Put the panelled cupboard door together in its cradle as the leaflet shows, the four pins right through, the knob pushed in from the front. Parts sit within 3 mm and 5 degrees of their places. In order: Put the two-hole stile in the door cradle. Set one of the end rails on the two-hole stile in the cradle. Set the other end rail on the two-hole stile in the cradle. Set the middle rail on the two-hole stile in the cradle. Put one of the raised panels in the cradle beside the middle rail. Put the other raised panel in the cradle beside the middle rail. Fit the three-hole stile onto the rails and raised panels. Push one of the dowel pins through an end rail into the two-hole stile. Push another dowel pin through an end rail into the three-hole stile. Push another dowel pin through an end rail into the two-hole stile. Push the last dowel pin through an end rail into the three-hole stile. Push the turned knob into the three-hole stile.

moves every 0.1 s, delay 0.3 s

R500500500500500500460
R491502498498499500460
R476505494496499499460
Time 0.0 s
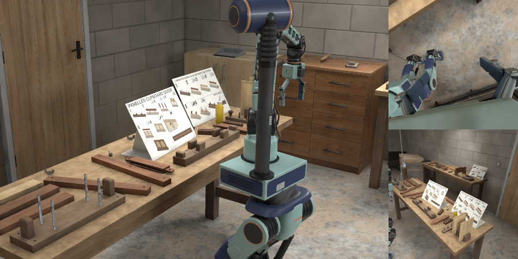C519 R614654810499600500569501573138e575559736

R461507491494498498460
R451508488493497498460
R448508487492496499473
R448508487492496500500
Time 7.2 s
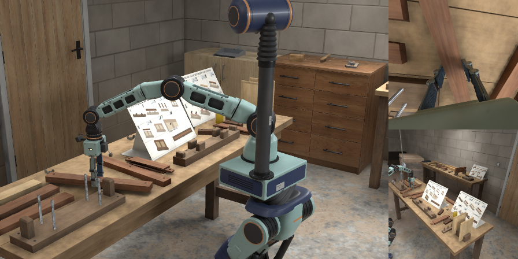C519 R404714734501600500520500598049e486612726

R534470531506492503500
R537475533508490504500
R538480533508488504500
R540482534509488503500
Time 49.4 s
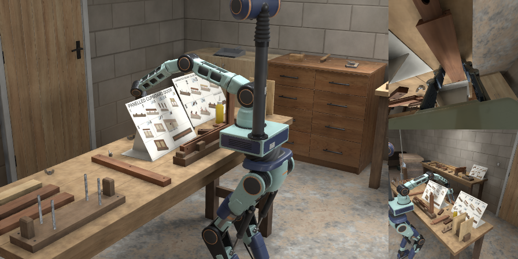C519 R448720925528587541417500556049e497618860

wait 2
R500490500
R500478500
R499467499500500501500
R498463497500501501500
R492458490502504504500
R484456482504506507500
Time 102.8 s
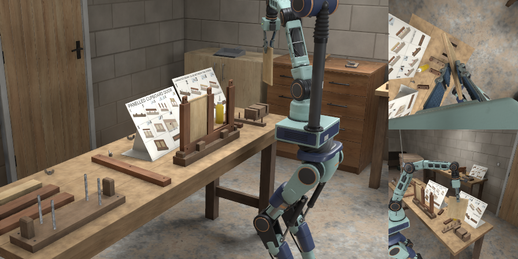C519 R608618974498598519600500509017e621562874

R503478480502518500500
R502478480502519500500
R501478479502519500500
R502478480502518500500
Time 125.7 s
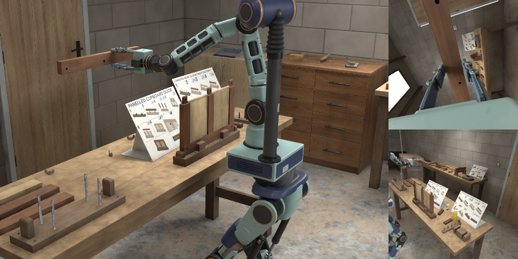C519 R421599786417501556501600500049e556557759

B491481500
B490479500
B489476500
B488474500
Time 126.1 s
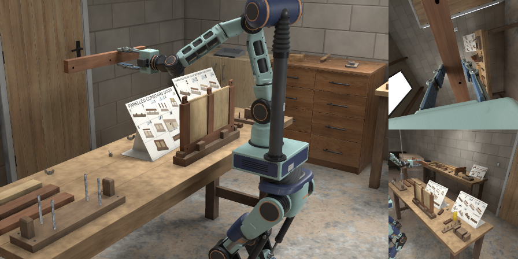C519 R428599790418500557500600500049e562557763

B487472500
B486470500
B486468500
B485467500
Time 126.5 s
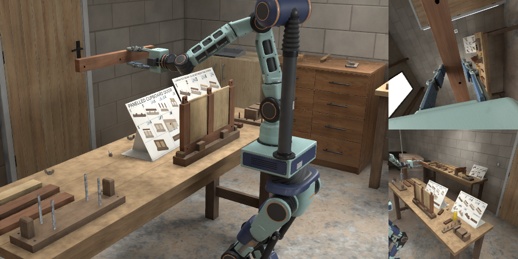C519 R439599796418500557500600500049e573557770

B484465500
B483464500
B483463500
B483463500
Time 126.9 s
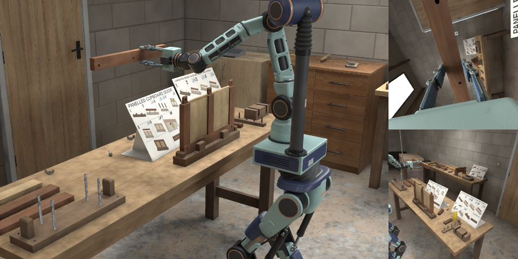C519 R453599805418500557500600500049e587557778

B483461500
B482461500
B482460500
B482461500
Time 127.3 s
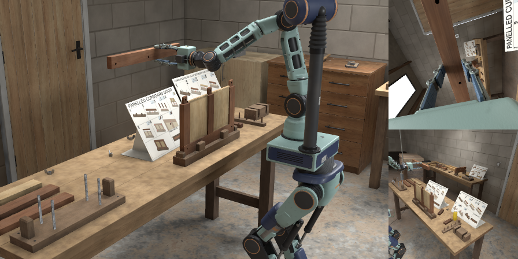C519 R468599814418500557500600500049e603557787

B482461500
B482461500
B482461500
B482462500
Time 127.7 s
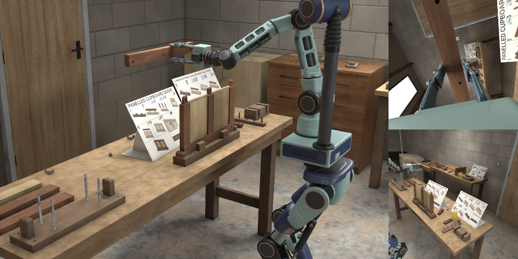C519 R485599823418500557500600500049e619557797

R500499500 B483462500
B483463500
B484464501
B484466501
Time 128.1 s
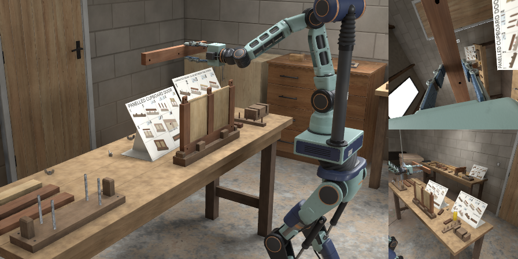C519 R501599833418500557500600500049e635557806

B485467500
B486469499
B487471500
B487473500
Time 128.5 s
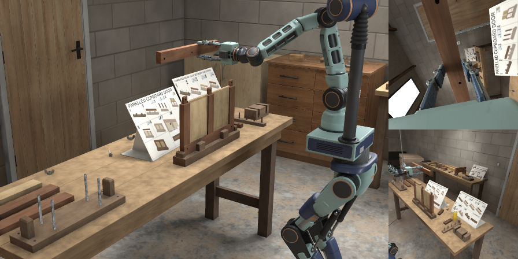C519 R516599841417500556500600500049e650557815

B488475500
B489477500
B491479500
B492481500
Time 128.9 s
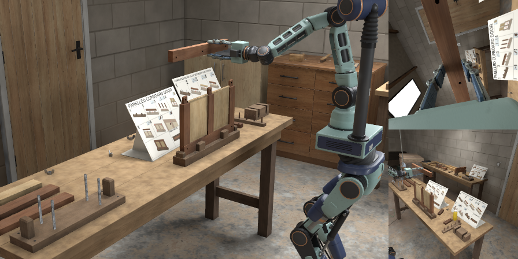C519 R527599848417500556500600500049e662557821

B493484500
B493486500
B495489500
B496492500
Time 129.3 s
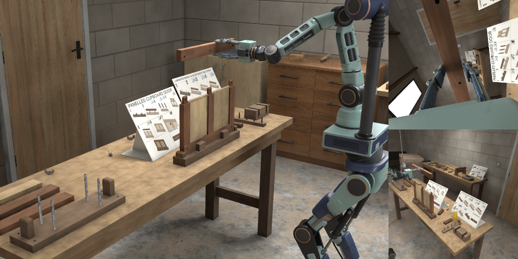C519 R535599853417500556500600500049e669557826

B497495500
B499497500
hold
hold
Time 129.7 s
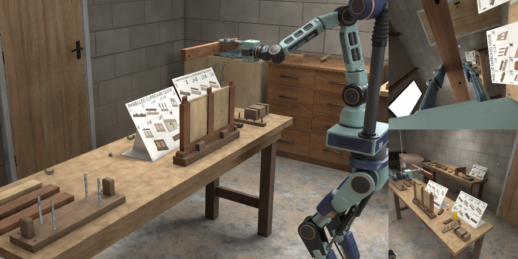C519 R539599855417500556500600500049e673557828

hold
hold
hold
R500512499
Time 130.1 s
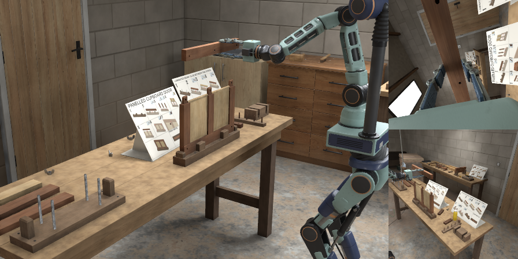C519 R539599855417500557500600500049e673557828

R500526498
R498537498500499501500
R498542498
R497542499
R496539499
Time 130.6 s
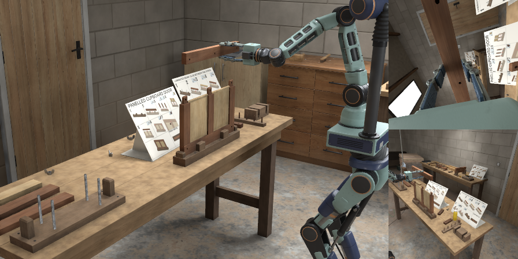C519 R539606855417499556499600500049e667560833

R495533501499499500500
R495528503
R494523504
R493518504
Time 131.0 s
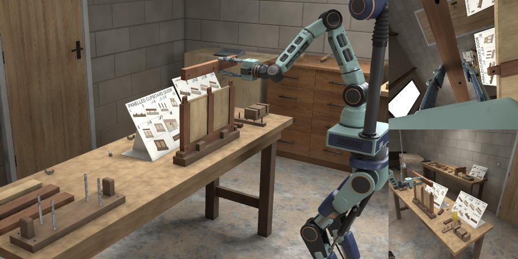C519 R537624854417499556499600500049e655566840

R496510503500500500500
hold
R501498500
hold
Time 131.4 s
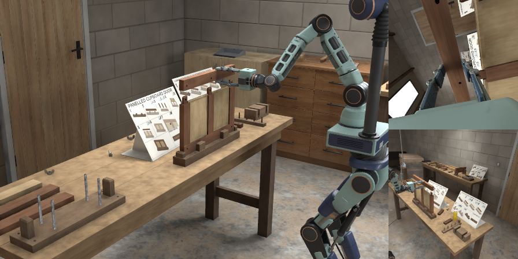C519 R534634856417500555500600500049e648571844

hold
hold
R500498500
hold
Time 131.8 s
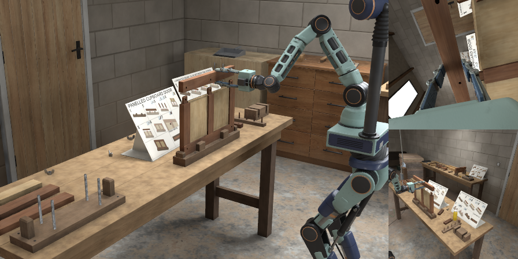C519 R534634856417500555500600500049e648571844

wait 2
R502502500
R503507500
R504509500
R503509500
R502508500499501500500
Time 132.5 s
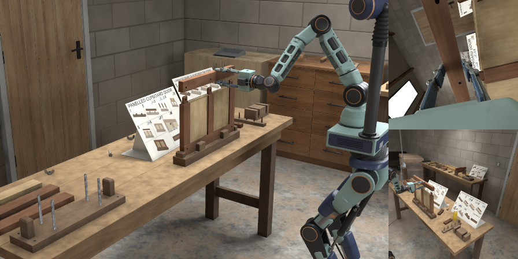C519 R535635856417500555500600500049e647571844

R501508500
R500507500
R500507500
R500504500500500501500
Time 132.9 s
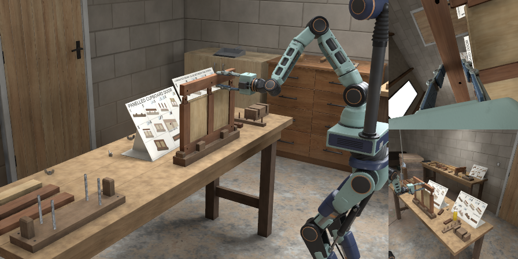C519 R536639856417501556501600500049e645573845

hold
hold
hold
R500501500
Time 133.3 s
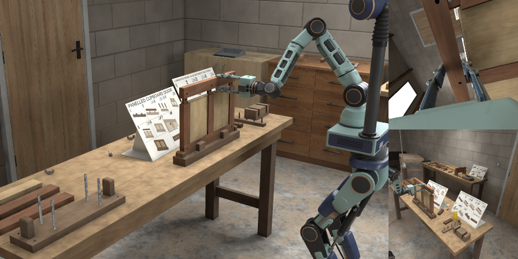C519 R536642856417500556500600500049e644574846

R500504500500500500510e497504505
R500503500500500500506
hold
hold
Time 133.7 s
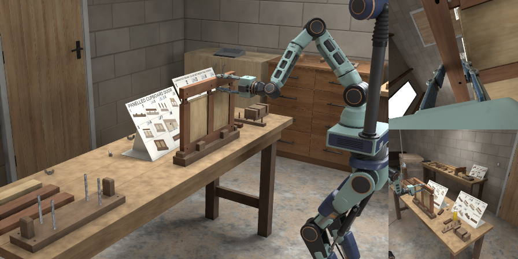C519 R536642856417501556501600500052e643575847

R501500500
R501503500
R501506500
R501507499
R501507499
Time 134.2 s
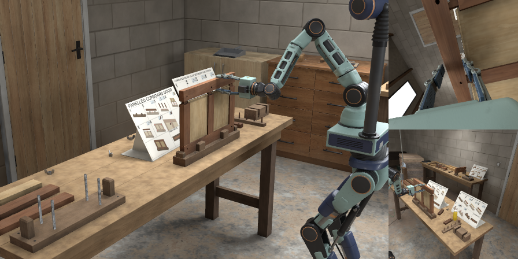C519 R536643856417501556501600500056e643576847

R501508499
R501507500
R501504500
hold
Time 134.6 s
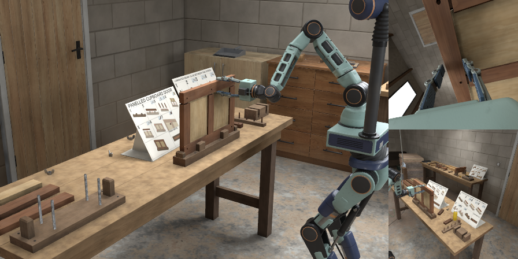C519 R536647856417501556501600500056e640578848

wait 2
R500500500
hold
R500501500
hold
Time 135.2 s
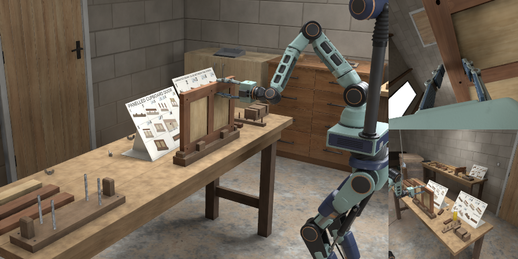C519 R537648856417500556500600500055e639578848

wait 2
R511500492
R523500486500500500473
R529502493498500496500
R529507507495500492500
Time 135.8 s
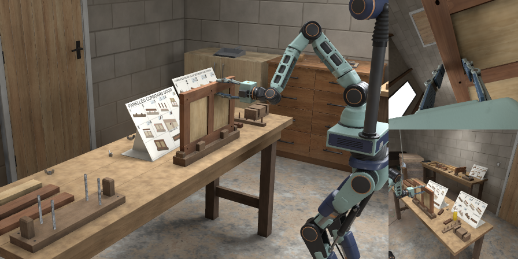C519 R537648856417500556500600500055e640578848

R531510520492500489500
R531512528490499487500
R528514533489499485500
R527515536489499485500
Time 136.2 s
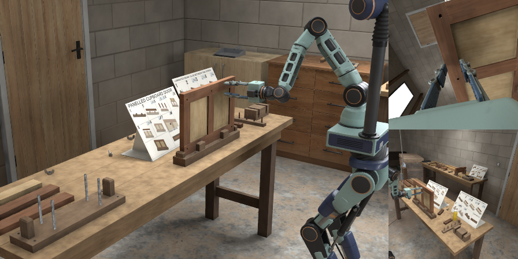C519 R550650855417510555509600495028e651569846

R526516536489499485500
R527517537488499485500
R527517536488498485500
R527518537489498485500
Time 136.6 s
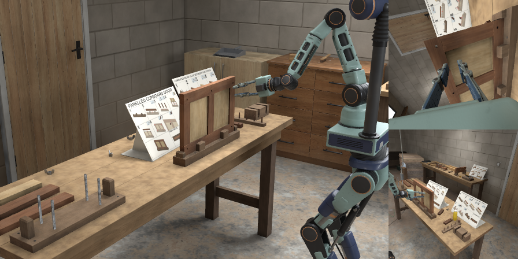C519 R562656870421535550529594480028e671560840

R527519537489499485500
R526520538489499485500
R525520538489499485500
R522520537490500485500
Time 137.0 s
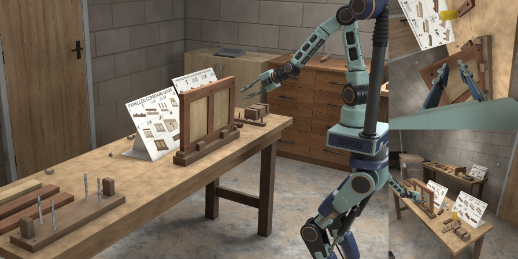C519 R573664886430559540549580467028e679558839

R520519537490500484500
R520519538490500484500
R520520540491501484500
R518520540491501484500
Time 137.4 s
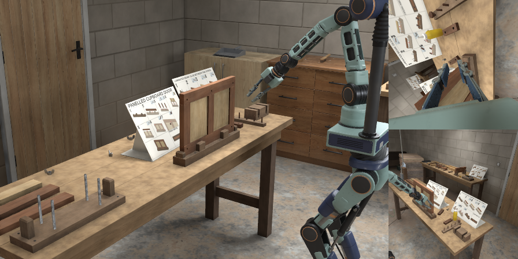C519 R583672903446579529566561456028e674561845

R516520539492501484500
R516520539492501484500
R515520538492501484500
R514522537492501484500
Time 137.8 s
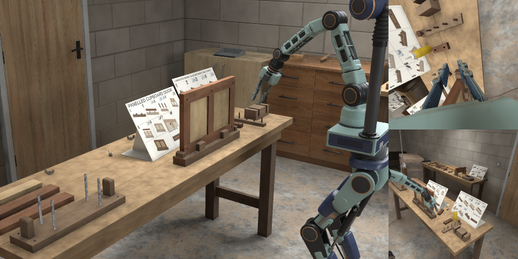C519 R590680920467593516578537449028e663569858

R512524534493501485500
R510524529495501488500
R506523518497501493500
R502522507
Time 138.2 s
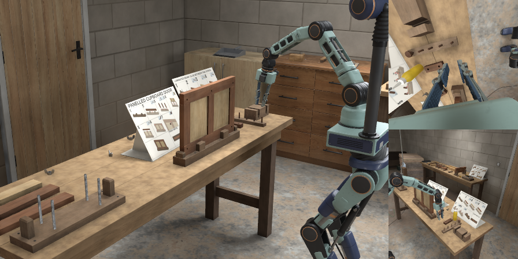C519 R597690937491600504583510445028e651586873

R501513501501500500500
R500504500
hold
hold
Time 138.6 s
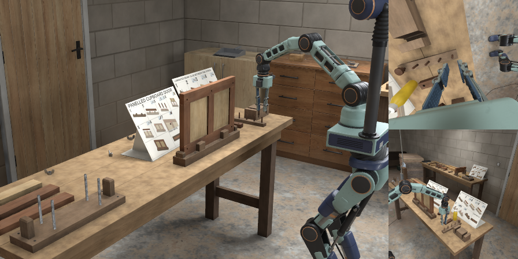C519 R599700943500600499583499444028e647595879

R503503504499499500500
R506506508499499501500
R505510507
R501512503
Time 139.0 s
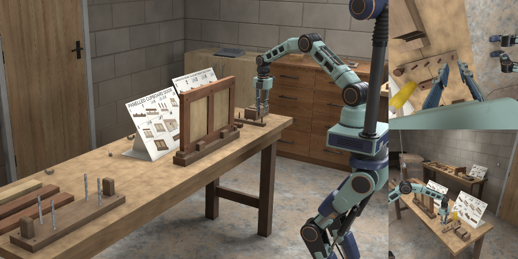C519 R599700944500600500583500444028e647596879

R499514500
R500514500
R500513500
R500512500
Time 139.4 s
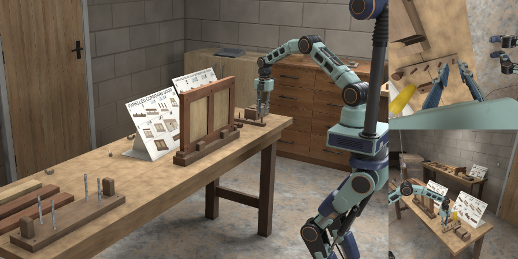C519 R600705946499600499584500445028e647599881

R500508500
hold
hold
R500500499500500500472
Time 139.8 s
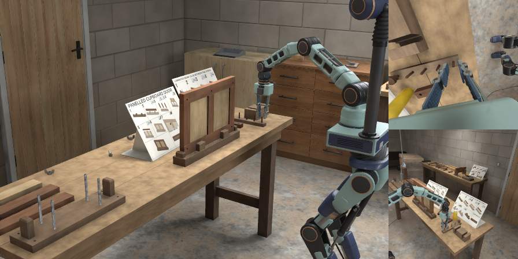C519 R600710946499600499583500445028e646601882

hold
hold
hold
hold
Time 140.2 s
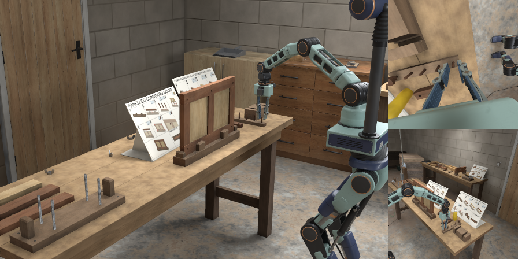C519 R600711946499600499583500445015e646601882

hold
hold
hold
R500489500
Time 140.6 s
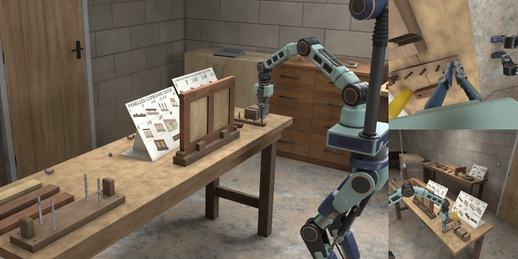C519 R600711946499600499583500445006e646601882

R499479498
R495476488501500503500
R491479476503499505500
R486483464505499508500
R482489455505499510500
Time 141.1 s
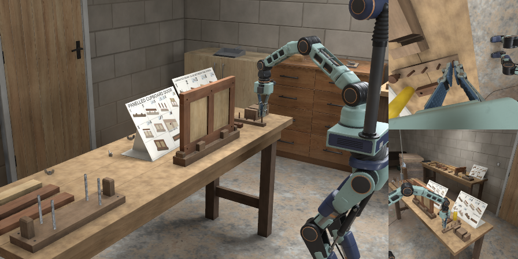C519 R600705945498600500583501445006e648595879

R480495450506499511500
R480499450506499511500
R479501449506499511500
R479502450506500511500
